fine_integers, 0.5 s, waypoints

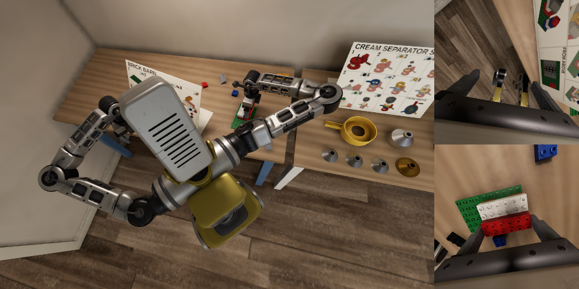R 237 -396 58, 0 -1 -100, 54 -84 0, 95. L 386 120 169, 0 0 -100, 0 -100 0, 110. Base. Camera -174 -6 907, 37 -15 -92, -57 -82 -10
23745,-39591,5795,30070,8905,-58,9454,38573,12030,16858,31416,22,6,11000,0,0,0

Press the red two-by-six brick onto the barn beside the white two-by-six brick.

24143,-39607,4767,30185,8791,-15,8455,38579,11977,16853,31414,23,0,11000,1,5,2
